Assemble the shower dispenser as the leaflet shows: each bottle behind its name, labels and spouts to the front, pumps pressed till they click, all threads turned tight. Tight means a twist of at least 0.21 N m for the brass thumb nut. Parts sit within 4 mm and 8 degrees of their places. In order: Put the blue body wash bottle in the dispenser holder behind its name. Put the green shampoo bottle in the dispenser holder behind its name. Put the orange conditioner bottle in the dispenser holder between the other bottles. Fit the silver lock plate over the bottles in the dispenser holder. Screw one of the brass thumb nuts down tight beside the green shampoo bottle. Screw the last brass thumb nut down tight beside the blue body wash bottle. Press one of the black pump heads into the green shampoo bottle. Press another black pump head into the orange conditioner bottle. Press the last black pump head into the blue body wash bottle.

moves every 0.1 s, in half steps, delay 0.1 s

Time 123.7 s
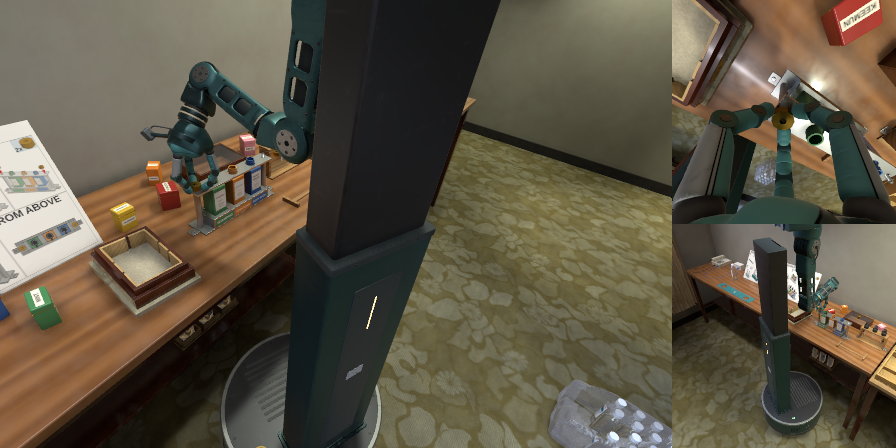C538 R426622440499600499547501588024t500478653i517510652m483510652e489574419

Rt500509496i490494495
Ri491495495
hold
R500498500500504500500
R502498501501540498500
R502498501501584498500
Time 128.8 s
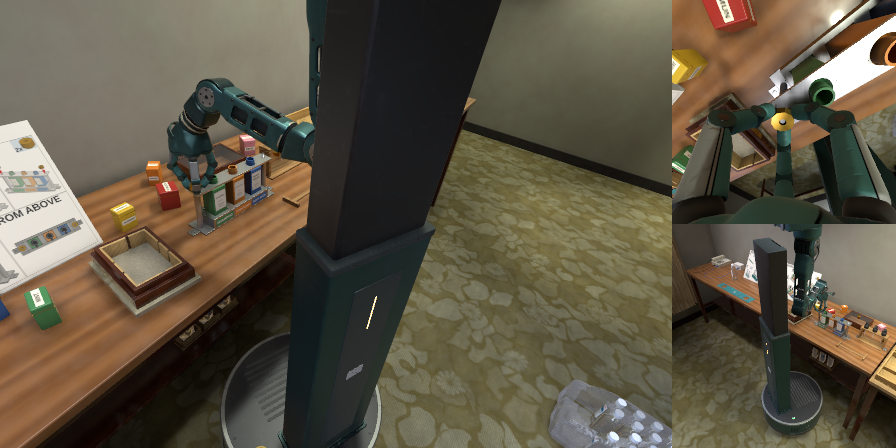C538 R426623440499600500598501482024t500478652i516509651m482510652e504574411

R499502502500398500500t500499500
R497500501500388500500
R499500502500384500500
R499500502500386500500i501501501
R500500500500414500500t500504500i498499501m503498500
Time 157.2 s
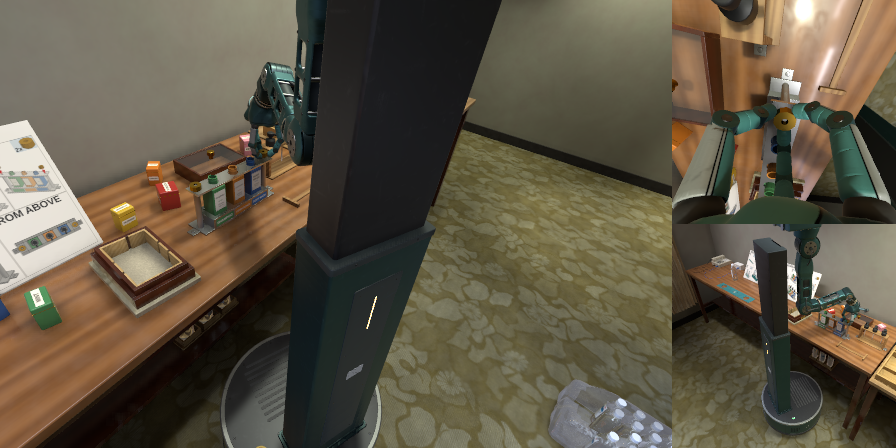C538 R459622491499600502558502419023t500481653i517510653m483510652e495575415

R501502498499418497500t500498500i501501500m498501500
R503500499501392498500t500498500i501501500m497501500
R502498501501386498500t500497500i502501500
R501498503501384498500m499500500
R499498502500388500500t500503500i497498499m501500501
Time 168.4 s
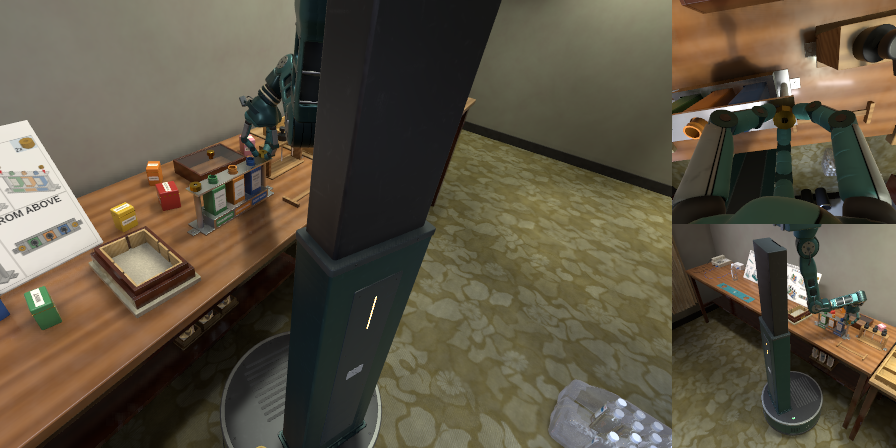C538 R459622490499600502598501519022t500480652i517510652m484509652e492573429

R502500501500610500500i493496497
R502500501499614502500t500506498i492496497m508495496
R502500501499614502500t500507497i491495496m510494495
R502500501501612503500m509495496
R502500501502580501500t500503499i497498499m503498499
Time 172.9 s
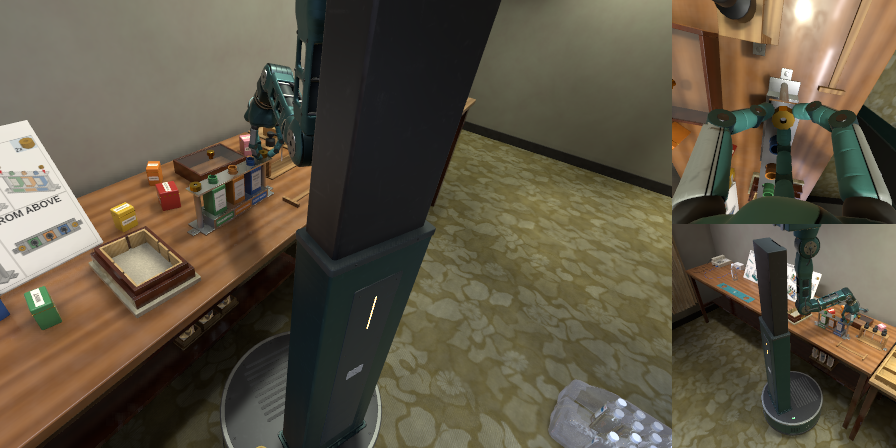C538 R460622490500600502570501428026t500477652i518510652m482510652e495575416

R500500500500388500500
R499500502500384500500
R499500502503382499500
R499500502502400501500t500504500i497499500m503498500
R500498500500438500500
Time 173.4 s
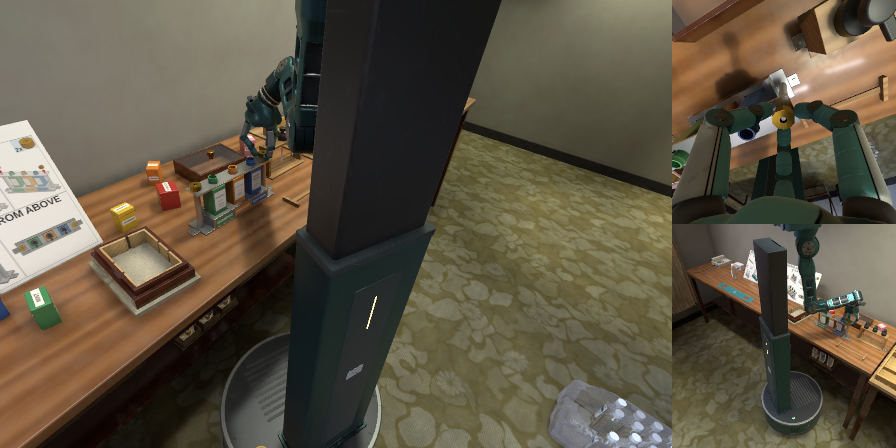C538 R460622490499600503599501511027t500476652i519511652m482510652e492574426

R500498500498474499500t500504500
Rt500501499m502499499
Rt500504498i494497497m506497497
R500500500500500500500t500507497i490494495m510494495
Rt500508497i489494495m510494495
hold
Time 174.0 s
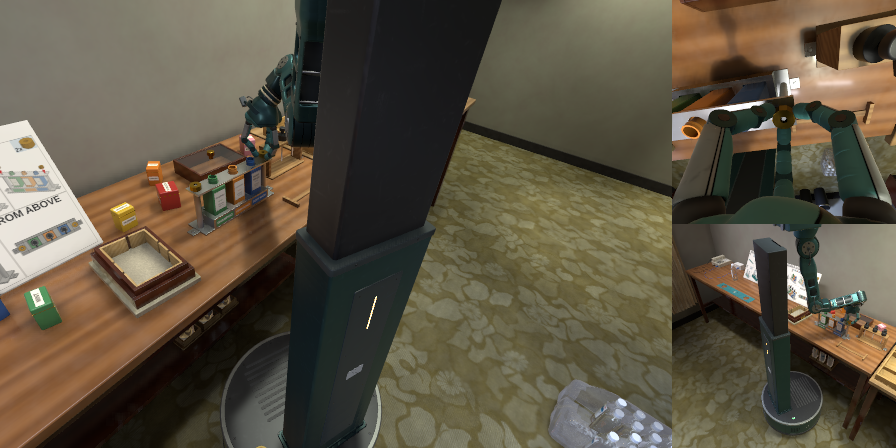C538 R460622491499600502595501530023t500479652i518510652m485509652e491573431

hold
R500500500500546500500
R500500500500592500500
R501500498499614502500
R500500500499616502500
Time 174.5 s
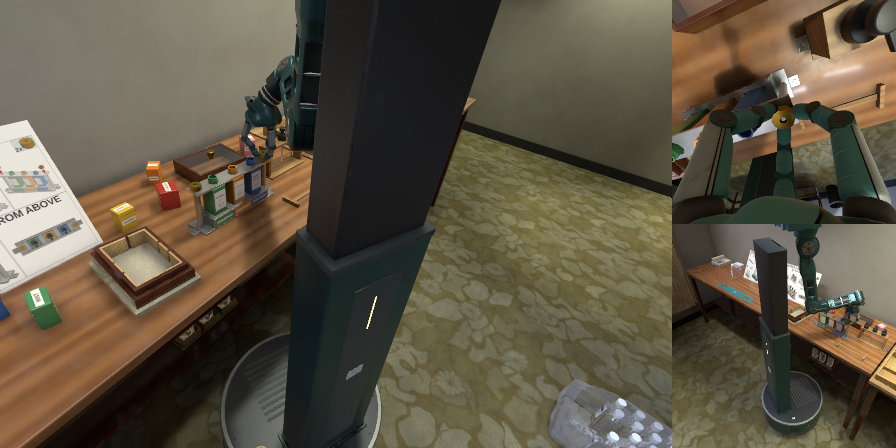C538 R460622490499600502599501489022t500479652i517510652m485509652e493574422

R500500500499614502500
R500500500502608501500t500506497i493496496m507496496
R499500502502574501500t500502499i497498499m503498499
Rt500499500i501500500m499500500
R502500501500472500500i501501500
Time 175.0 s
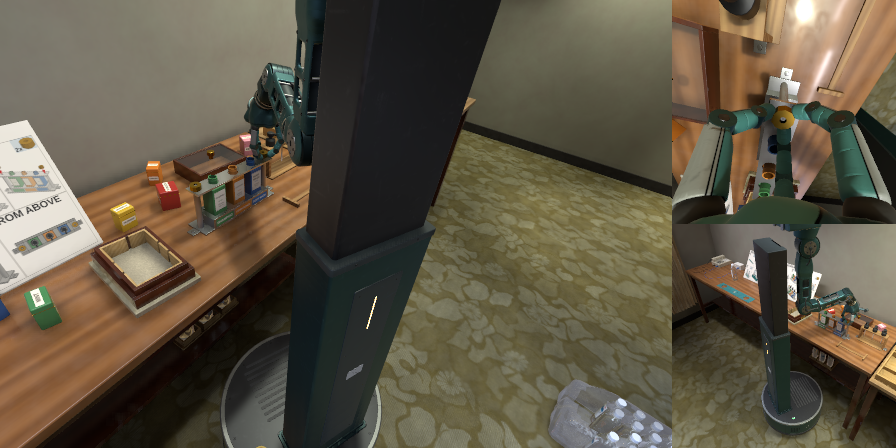C538 R459622490500600502558502419023t500479652i517510652m484509652e495575415

R502500501501422498500t500498500i502501500m499501500
R502500501501394498500t500498500i502501500m498501500
R500500500501386498500
R499500502500384500500
R499500502500388500500t500501500i500500501m502499500
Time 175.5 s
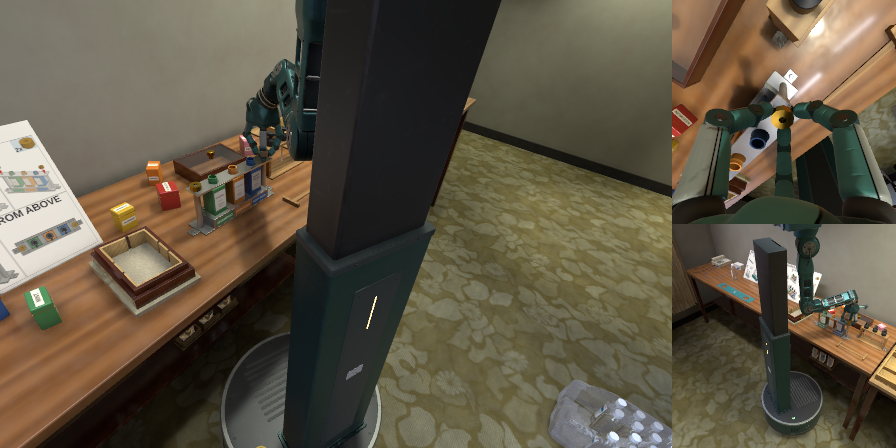C538 R460622490500600502598501481028t500476652i519511652m482510652e493574424

R499498502500418500500t500505500i497498500m503498500
R499500502500458500500i496498500
R500500500498486499500t500505500i496498500m501500500
R500500500500500500500t500502499i497498499m504497498
R500500500500538500500t500505497i493496496m509495495
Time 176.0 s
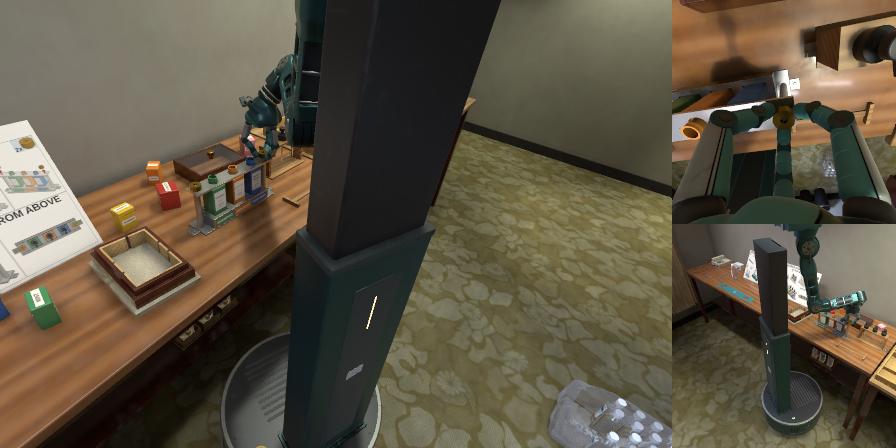C538 R459622491498600502595501530024t500479653i518510653m483510653e491573431

R500502500498582499500m510495495
R500500500497608501500
R501498498499616502500t500505498i493496497
R503500499502614501500t500506497i492496496m509495495
R502500501502610501500m509495496
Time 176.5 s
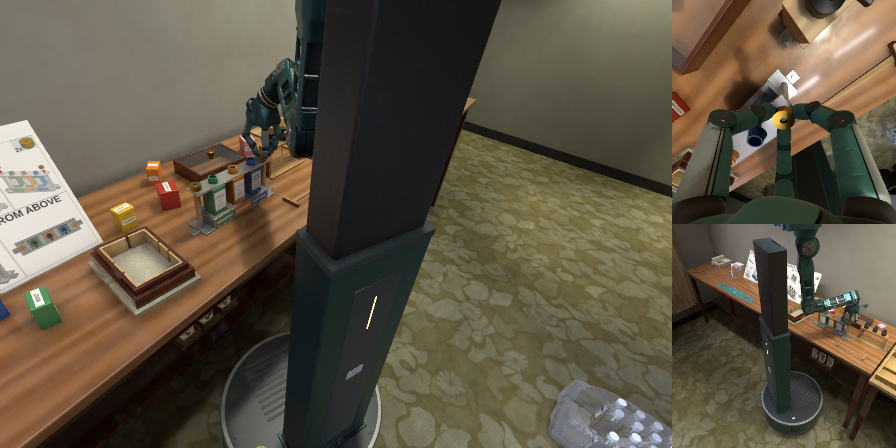C538 R459622490499600501593501463022t500479652i517510652m484509652e493574420

R502498501501582503500t500503499i497498498m504498498
R502498501502542501500t500499500i501500500m499500500
R502500501501484498500i501501500
R503500499501432498500t500498500i502501500m499501500
R502500501501398498500t500498500i502501500m499501500
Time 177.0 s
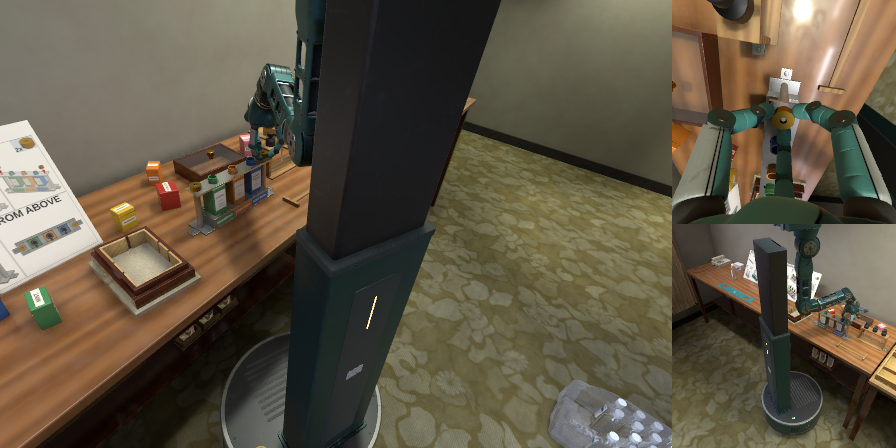C538 R459622490500600502567502426026t500478652i518510652m482510652e495575416

R500500500501386498500
R499500502500384500500
R499500502500384500500i501501501
R499498502500410500500t500504500i497498501m503498500
R499498502500450500500
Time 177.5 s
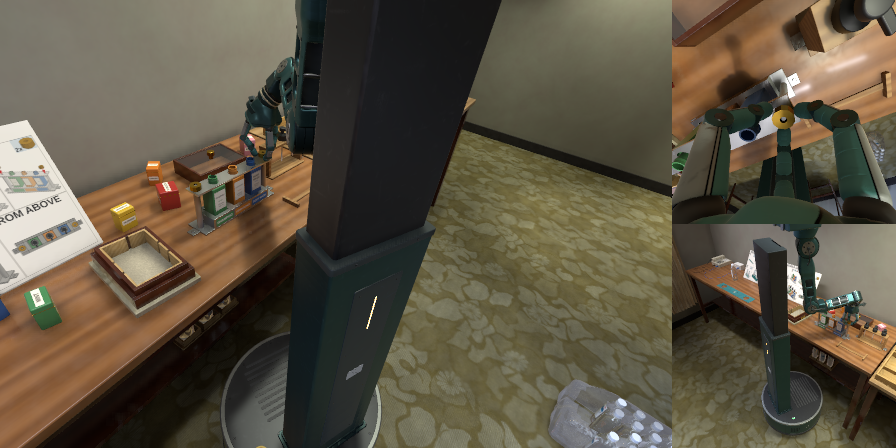C538 R460622490499600502599501517029t500476652i520512652m482511652e492573429

R500500500t500504500i495497500
Rt500499500i498499499
R501500498498528499500t500503499i494497497m506497497
R500502500498572499500t500507497i490494495m509495495
R500502500500604500500t500509496i488493494m511494494
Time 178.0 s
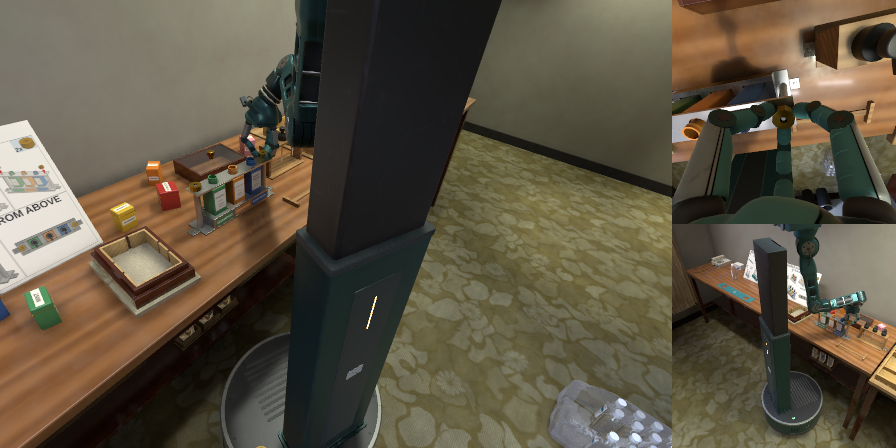C538 R460622491499600502597501523024t500478652i518510653m484509653e492573430

R499500497500616500500t500507497i492495496m509495496
R498498499501616503500t500508497i491495496m509494496
R500500500501612503500m510494495
R499500502501588503500t500504499i495497498m505497498
R499498502501552503500t500500499i501500500m500500499
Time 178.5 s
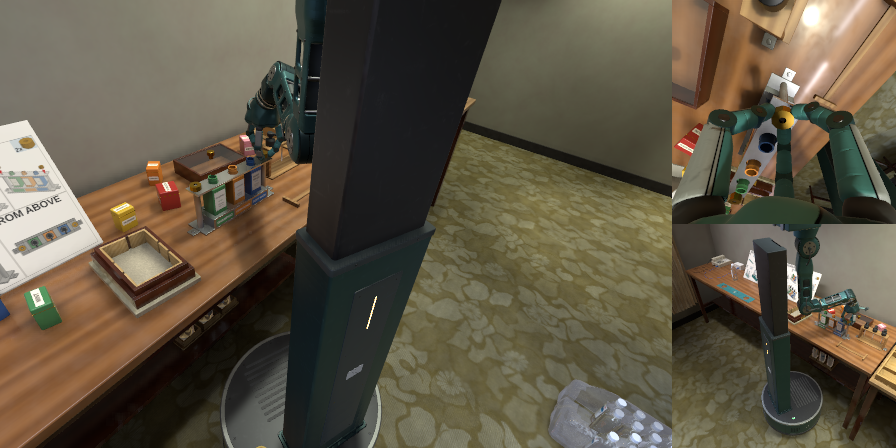C538 R460623490500600502568501426021t500479652i516509652m485509652e495575415

R499498502500498500500t500499500m499500500
R502500501501440498500t500498500i501501500m499501500
R502502501501402498500t500498500i502501500m499501500
R500502500501388498500t500498500
R499500502501384498500
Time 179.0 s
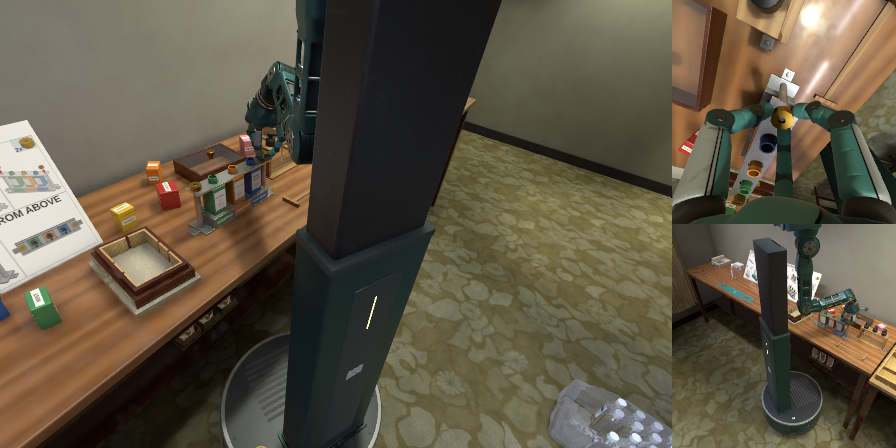C538 R460623490500600502588501453027t500476652i518511652m483510652e494574420

R499498502501384498500
R499498502500402500500t500504500i496498500m503498500
R500500500500442500500
R500500500498476499500t500505500
Rt500501500i498499499m502499499
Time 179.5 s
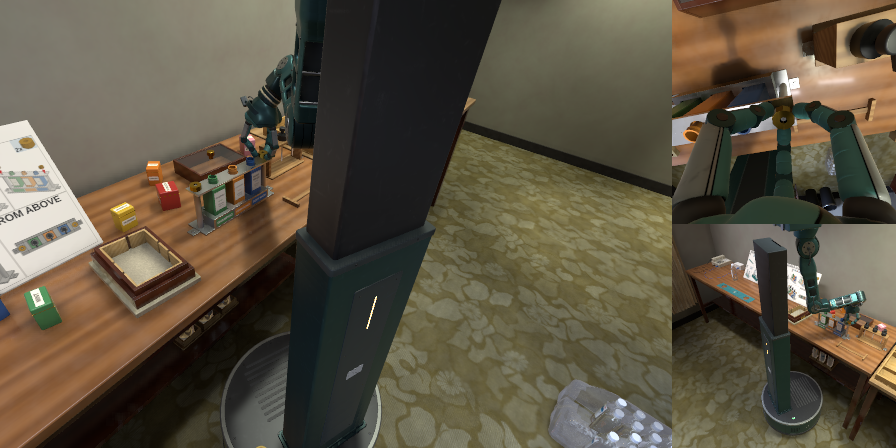C538 R460622491499600503596501528025t500478652i518510653m483510653e491573430

Rt500504498i493496496m506496497
Rt500505497i491495495m509495495
hold
Rm508496496
hold
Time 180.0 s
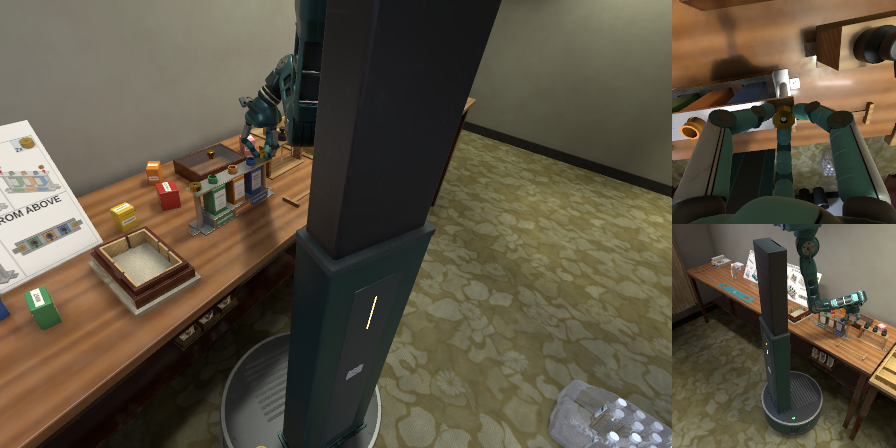C538 R460622491499600501595500530022t500479652i517510652m484509652e491573431

R500500500500522500500
R500500500500564500500
R500500500499600502500
R501500498501614503500
R500500500501616503500t500506498i491495496m509495496
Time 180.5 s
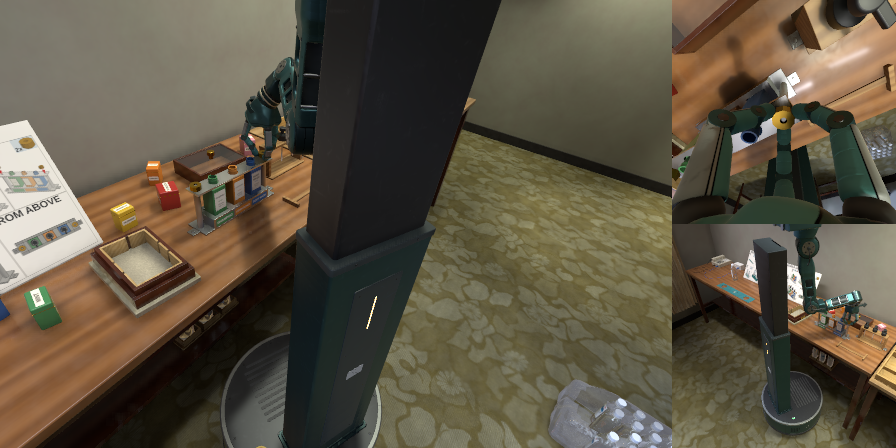C538 R460623490499600501598501481022t500479652i517510652m484509652e493574425

R500500500499612502500t500507497i490494495
R500500500499596502500t500504498i494497497m506497497
R502498501502558501500t500501500i499499500m501499500
R502498501502510501500t500499500i501500500m499500500
R502500501501452498500t500498500i501501500m499501500
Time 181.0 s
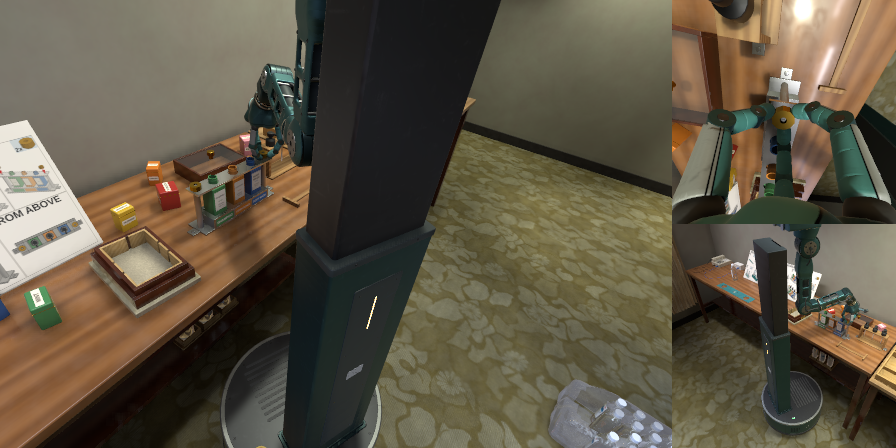C538 R459622490499600502559502420024t500478652i517510653m483510653e495575414

R502502501499408497500t500498500i502501500m499501500
R502500501501388498500i502501500
R499500502500386500500t500499500m499500500
R499500502500384500500
R499500502500396500500i496498500m503498500
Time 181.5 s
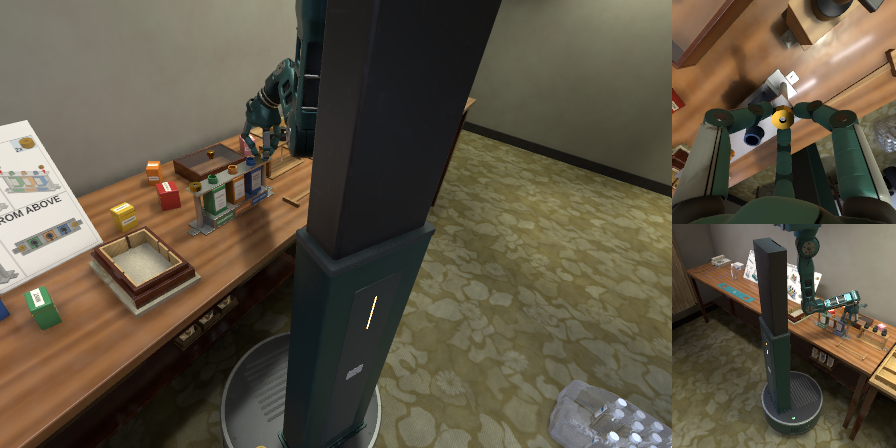C538 R460623490499600502600501499028t500476652i519511652m482510652e492574425

R500498500500434500500t500502500i497498499m504498499
R500500500500470500500t500506498i493496496m508496496
Rt500508497i490494494m510494494
R498500499500512500500
R498498499500556500500
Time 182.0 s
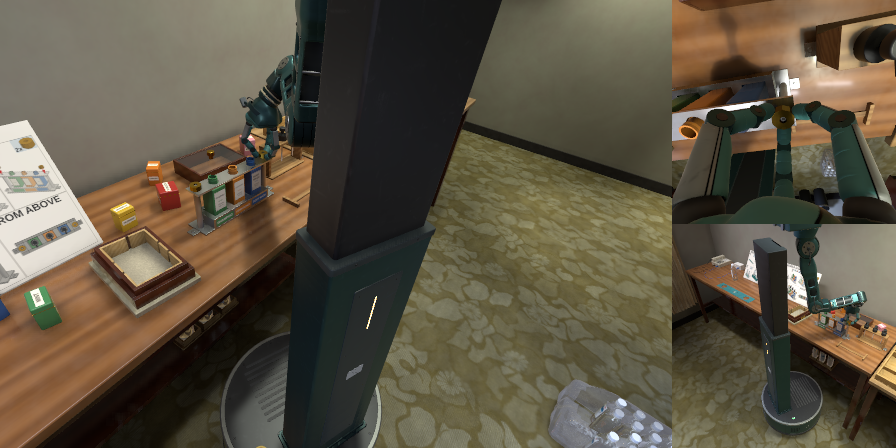C538 R460623491498600502596501529022t500478651i517510651m485508651e491573431

R498498499500594500500i491495496
R498498499499612502500t500504498i494496497m506497497
R500498500499614502500
R500498500499614502500i492496497m507496497
R499498502502602501500t500504499i495497498m505497498
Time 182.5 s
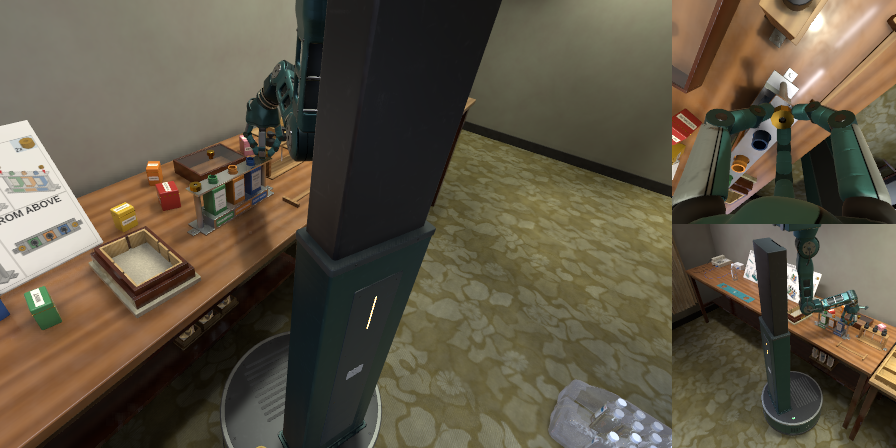C538 R460623490500600501585501447022t500478651i516509651m485509651e494574419

R499498502502566501500t500502500i499500500m502499500
R499498502502522501500t500499500i501501500m500500499
R499500502500462500500i502501500m499500499
R499502502501416498500
R499500502501392498500
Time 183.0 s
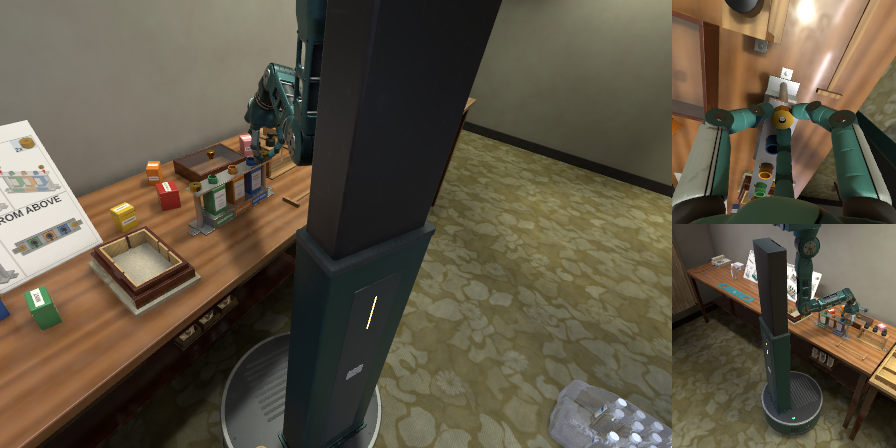C538 R460622490500600502573502431025t500477651i518510652m483510652e495575415

R500500500501386498500
R502500501500382500500
R502500501500390500500t500500501i500500501m498501501
R500500500498426499500t500502501i502501501
R498500499498464499500t500503501
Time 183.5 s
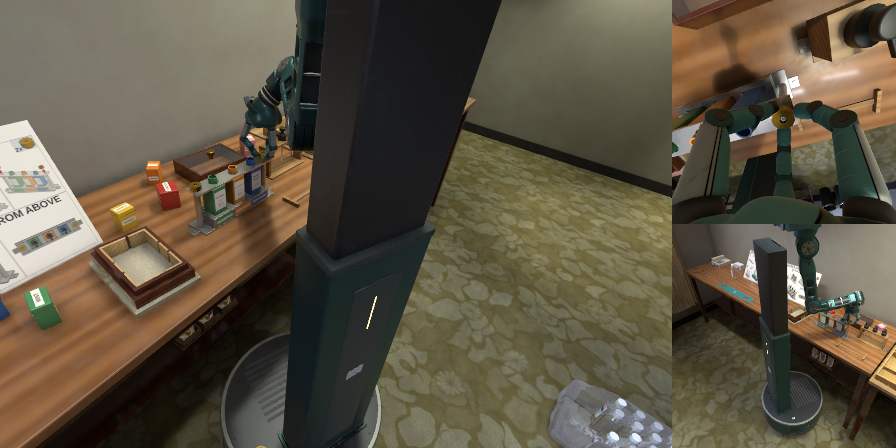C538 R460622491499600503598501522027t500477652i519511652m482510652e492574428

Rt500504500
R500500500500506500500t500501499i497498499m503498499
R503500499500546500500t500504498i492496497m507496497
R503500499500588500500t500507497i489493495m511494495
R501500498499612502500t500508497
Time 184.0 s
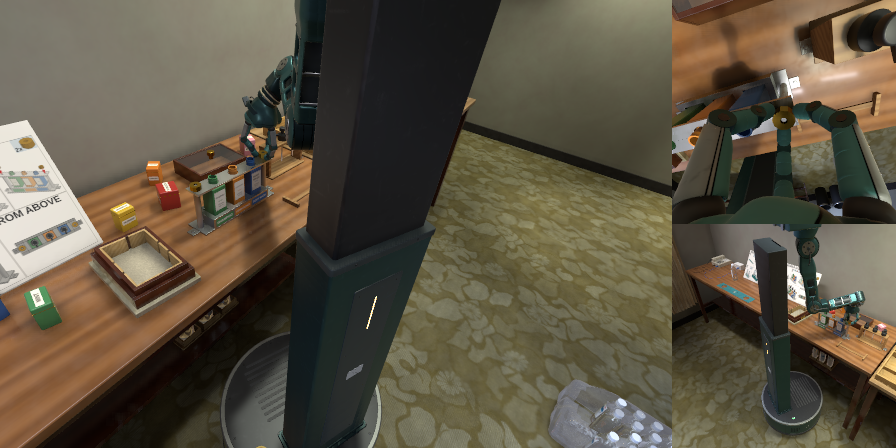C538 R459623491499600502600501509023t500479652i518510652m484509651e492573429

R501500498499616502500
R503500499499614502500m507496496
R502500501499608502500t500506497i493496497m506496497
R502500501501576503500t500502499i497498499m502499499
R502498501502534501500t500499500i501500500m499500500
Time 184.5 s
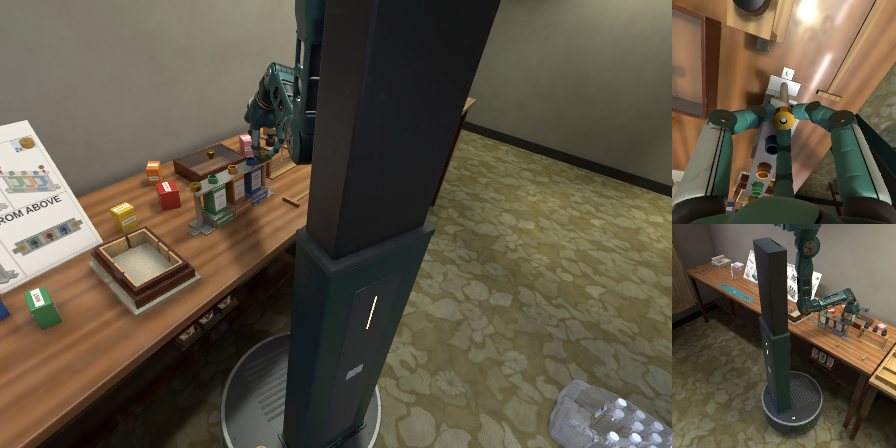C538 R459623491499600501561502420023t500479652i517510651m484509651e495575415

R503500499501474498500t500499500i501501500
R503500499501422498500t500498500i502501500m499501500
R500500500501394498500
R499500502503386499500
R499500502503384499500
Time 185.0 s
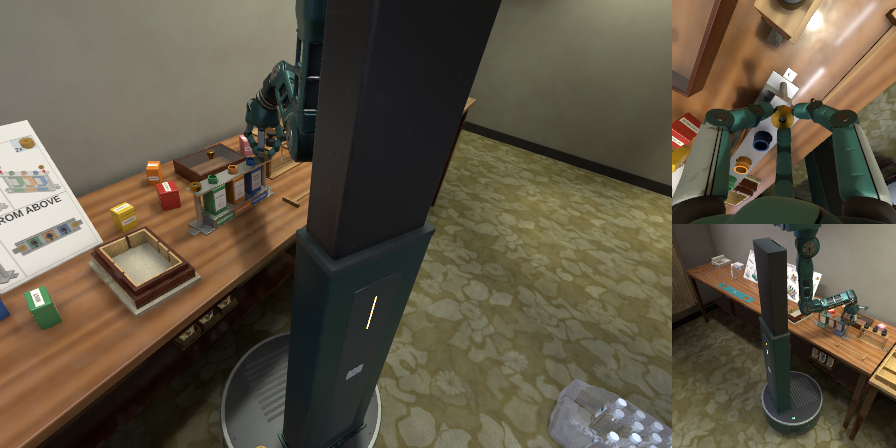C538 R460623490500600502596501471028t500476652i519511652m482510652e493574421

R499498502500388500500t500501500i500500501m500500501
R499498502500418500500t500504500i497498501m502499501
R499500502500458500500m503498501
R500500500498486499500t500504500i496498500
R500500500t500501500i497498499m502499499
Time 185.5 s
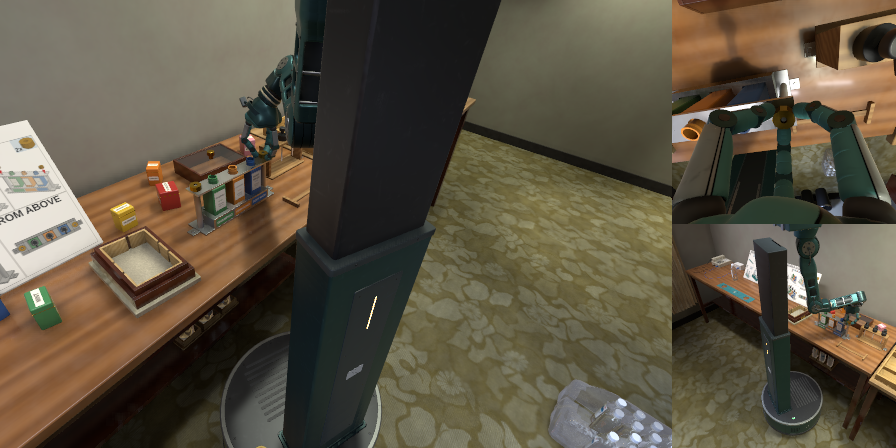C538 R460622491499600502595501530024t500479653i518510653m483510653e491573431

Rt500504498i493496496m506497496
Rt500507496i489494494m510494494
Rt500508496i488493494m511494495
Ri489494495
R500500500502502501500
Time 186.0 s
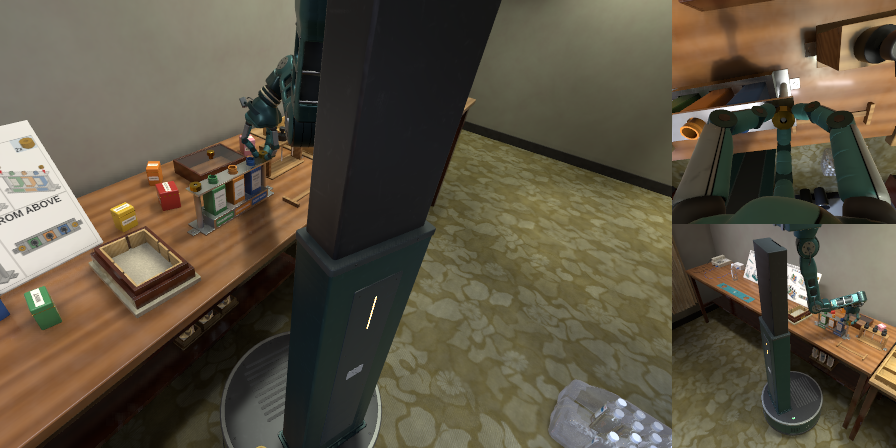C538 R460623491499600501595501530022t500480652i517510652m484509652e491573431

R500500500500536500500
R500500500500582500500m509495495
R500500500500610500500
R501500498499614502500
R500500500499612502500
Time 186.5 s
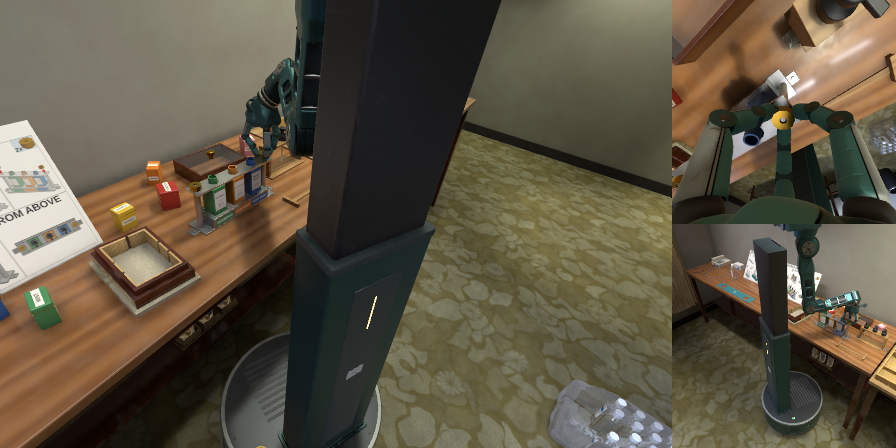C538 R460623490500600501593501463021t500480652i516509652m485509652e493574420

R500500500499610502500t500507497i491495496m508495496
R500500500502584501500t500503499i496498498m504498498
R500500500502544501500t500499500i501500500m501500500
R502500501502486501500m499500500
R502500501500434500500t500498500i502501500m499501500
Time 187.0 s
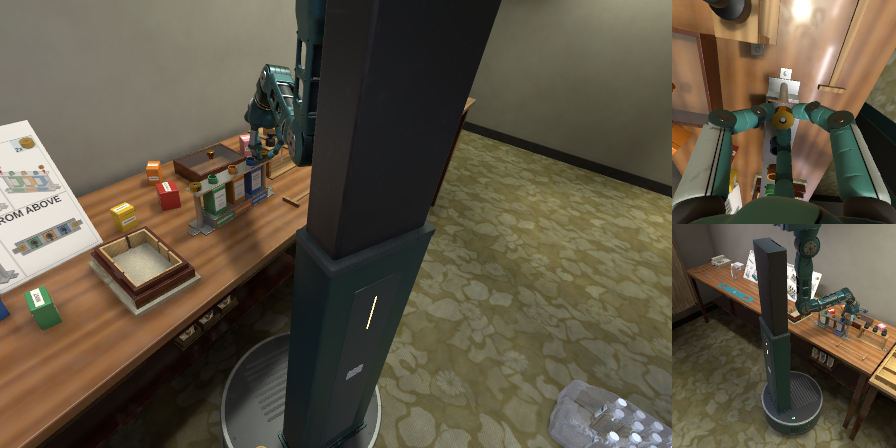C538 R459623490500600502558502418024t500478652i517510652m484510652e495575415

R502500501501402498500t500498500i502501500m498501500
R499500502501390498500
R499500502501384498500
R499500502501384498500
R500500500500406500500t500504500i496498500m503498500
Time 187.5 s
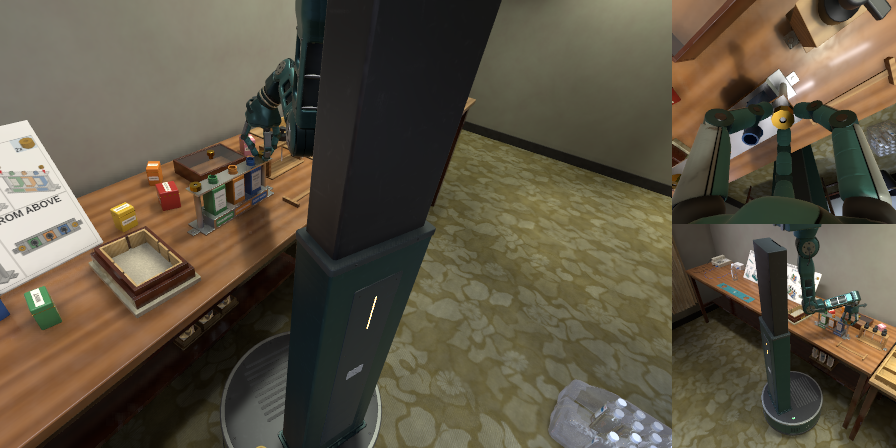C538 R460623490500600502600501495028t500476652i519511652m482510652e493574423

R500500500500446500500
R500500500500478500500t500504500i499499500
Rt500501499i497498498m502499499
R500500500498526499500t500504498i492496496m506497497
R500500500498570499500t500507497i488493494m510495495
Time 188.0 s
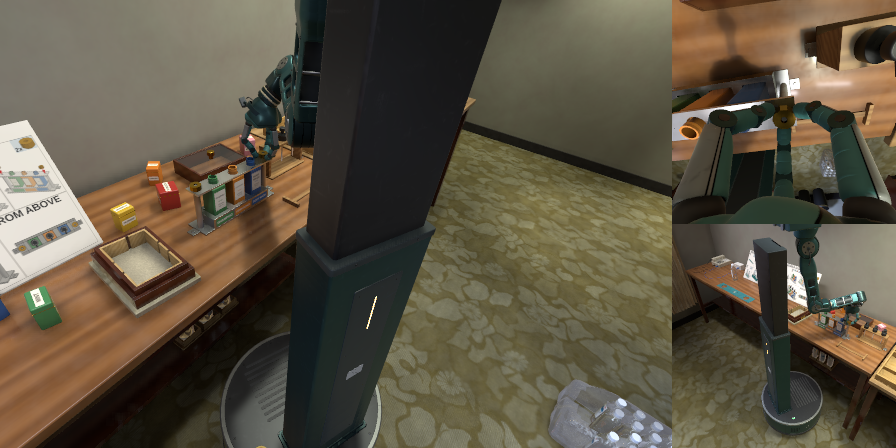C538 R460623490499600502597501524024t500478652i518510652m484509652e492573430

R500500500499602502500
R500500500501614503500t500508497
R500500500499616502500
R501500498499612502500i490494495
R498500499501594503500t500504498i495497498m505497498
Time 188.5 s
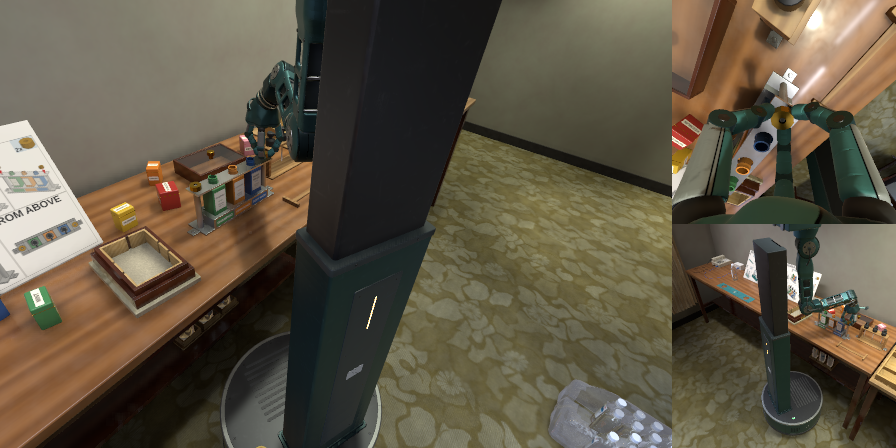C538 R460623490500600501575501434021t500478652i515509651m485509652e494575416

R497500501502556501500t500501499i501500500m501500500
R499500502500506500500t500500499i502501501m499501500
R501500503501452498500t500499500i502501500m498501500
R501500503501416498500t500498500i502501500m498501500
R500500500501400498500
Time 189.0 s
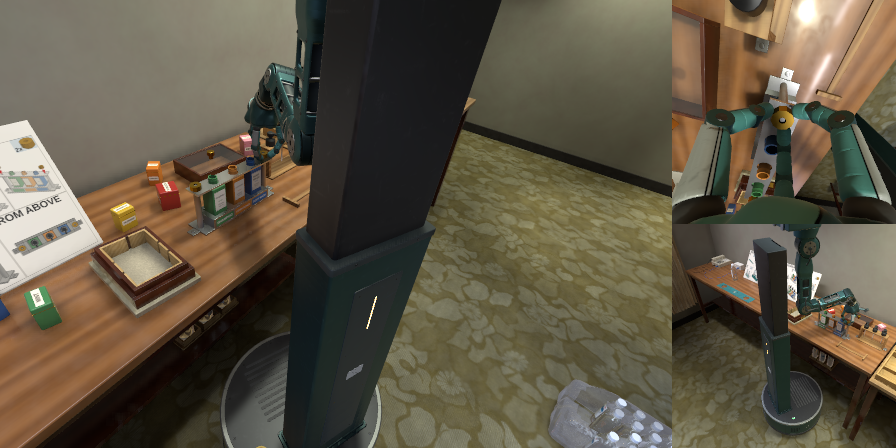C538 R460623490500600502574501433026t500477652i518510652m482510652e495575415

R500500500500398500500t500499500
R500500500500398500500t500501500
R499500502501400498500t500504500i496498500m503498500
R499500502501400498500
R499500502500416500500t500504500i501500500m503498500
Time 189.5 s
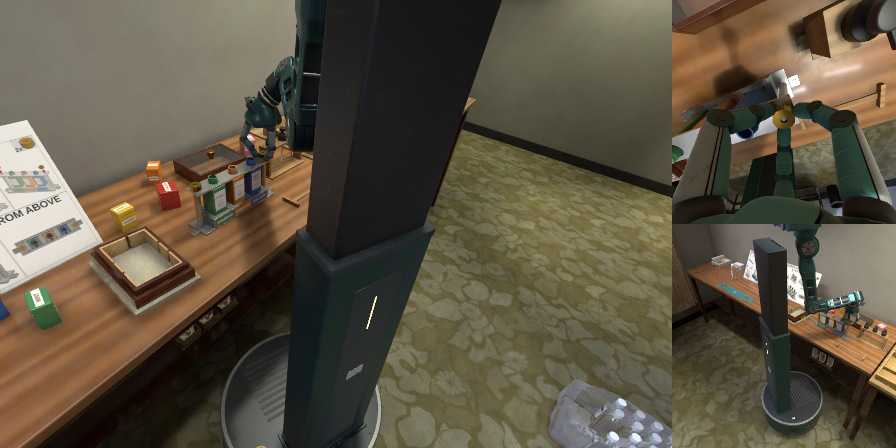C538 R460623490499600502598500517025t500478652i518511653m483510652e492574427

R500500500500450500500t500501500i498499499m501500500
R500500500500478500500t500504498i494497497m504498498
Rt500506497i489494495m508495496
Rt500505498i491495496
hold
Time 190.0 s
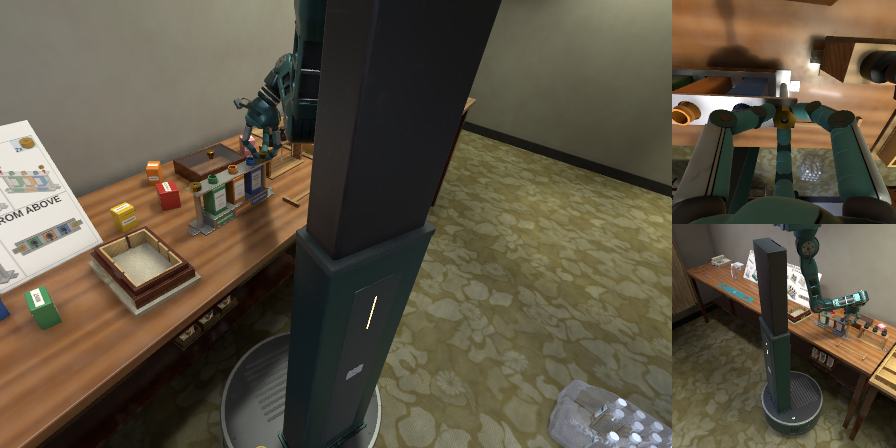C538 R459623490498600502587500549022t500480652i518510652m484509652e490572434

R500500500m507496497
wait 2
R500500500498532499500t500507497i489494495m510495495
R500500500498564499500t500514493i480489489m519490489
R502500501499580502500t500522489i471484481m527484481
R503500499499578502500t500525486i468482477m531482476
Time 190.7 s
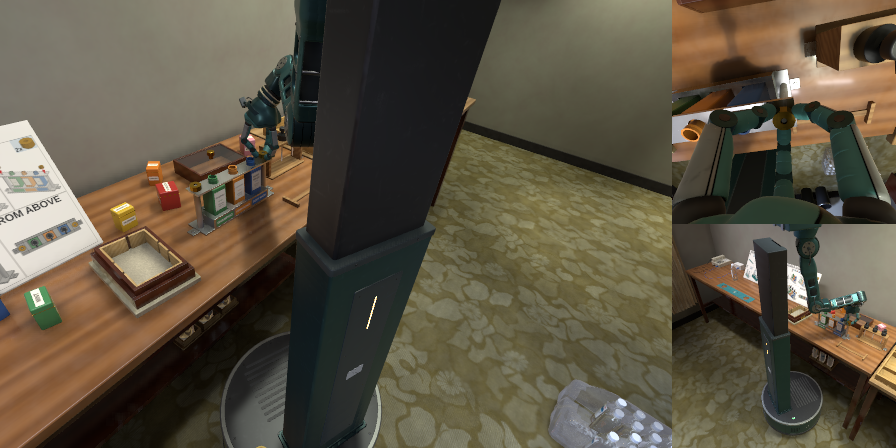C538 R459623491499600502599501515021t500481651i516509652m484509652e492573429

R501500496499560502500t500527484i466481474m535480472
R499500497501540503500t500531480i465480470m536479468
R498500499502530501500i465480471m535480469
R496498501500528500500m534480470
R498500499500498500500
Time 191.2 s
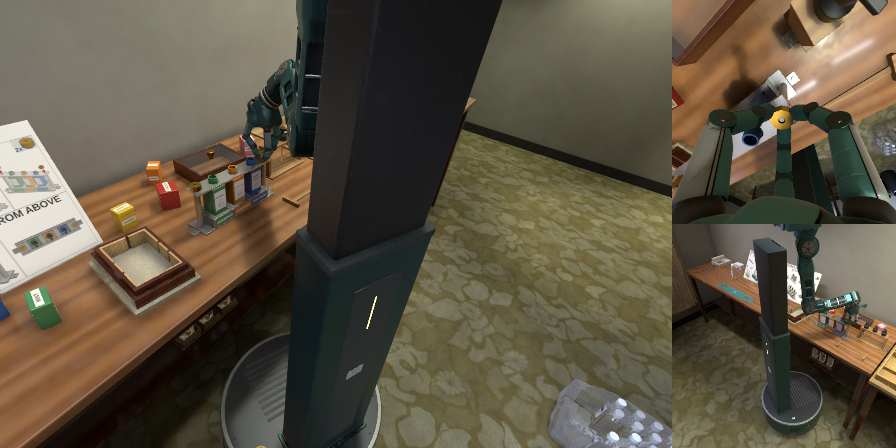C538 R460623490499600502598502479019t500479652i514508651m486508651e493574422

hold
hold
hold
hold
R498500499500518500500
R498500499500536500500
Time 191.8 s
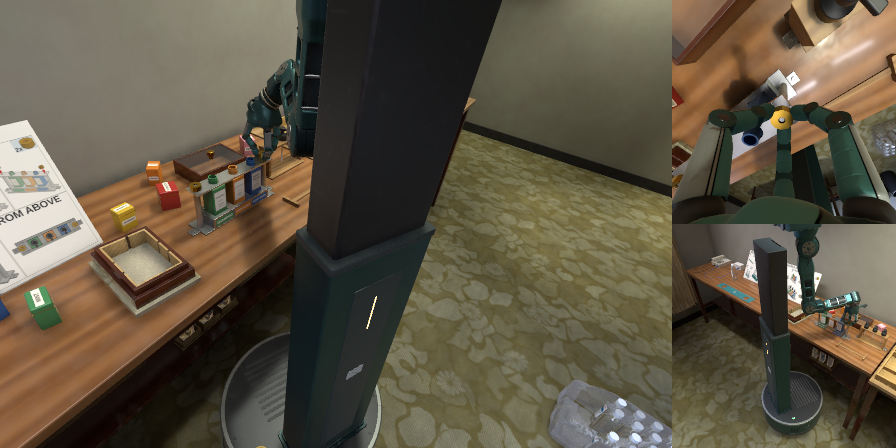C538 R460623490498600502598502482019t500479652i514508651m487508651e493574422

R497500501500544500500
R497500501499542502500i467480472m533479470
R499500502499530502500i467480472m533479470
Ri467480472m533479471
Ri467480472m533479471
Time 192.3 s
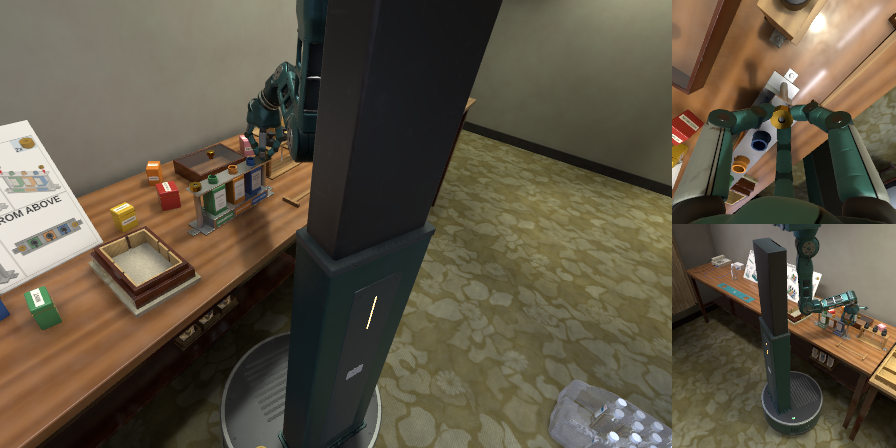C538 R460623490498600502588503453019t500479652i514508651m487508651e494575418

Ri467480473m532479471
R499500504501504498500i467479473m532479471
R499500504498518499500i467479472m532479471
R499500504498532499500i468479472m532478471
R499500504500540500500i468479473m532478471
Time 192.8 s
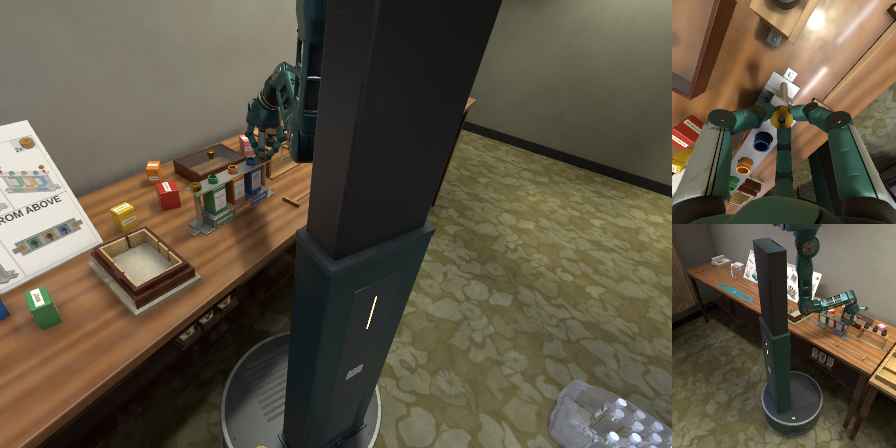C538 R460623490498600501583502444019t500479652i514508651m487508651e494575417

R499500504500540500500i468479473m532478471
R499500504500528500500i468479473m532478471
Rt500533479i468479473m532478471
Ri468479473m531478471
Ri468479473m531478471
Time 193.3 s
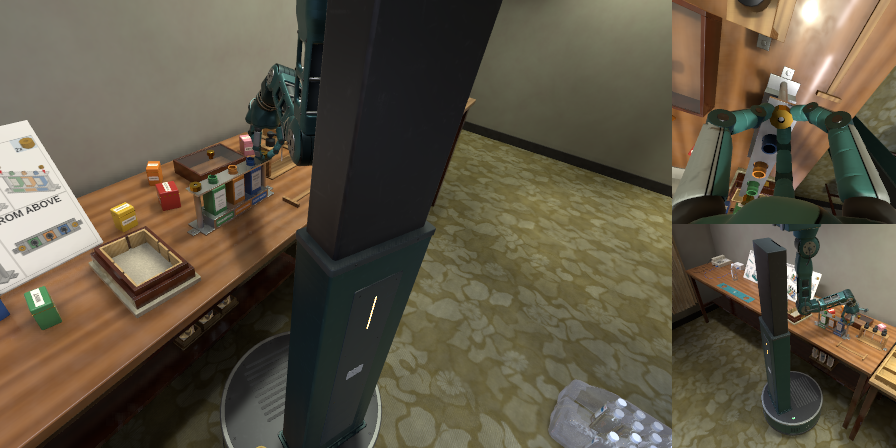C538 R460623490498600502572502430019t500478652i514508651m487508651e495575415

Rt500526486i475483482m525482481
R500498506t500509496i491494495m509493495
R500496506t500499500i500500501m500500501
Rt500499500i501501500m499500500
R499496504t500499500i501501500m499500500
Rt500499499i502501499m500500498
Rt500498499m500500498
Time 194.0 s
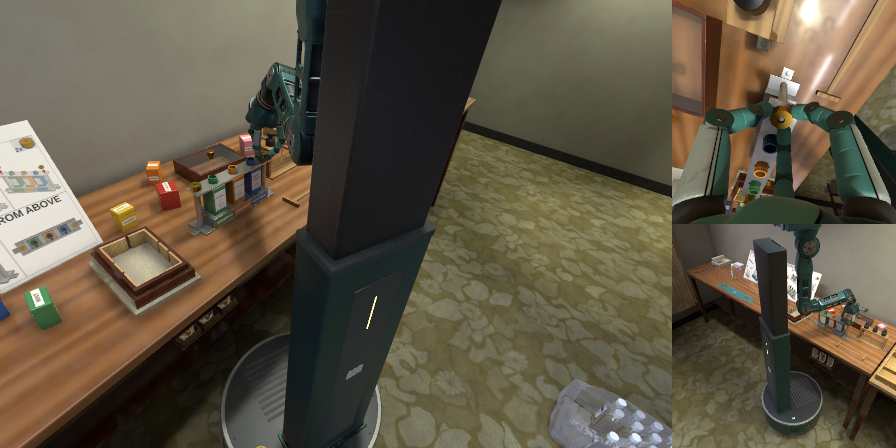C538 R460622490498600501571502429025t500475652i516509652m483510652e495575415

R499498502
R499486502t500501500
R501472503
R505466516498496499500
R510466535496494499500i503502500m498501500
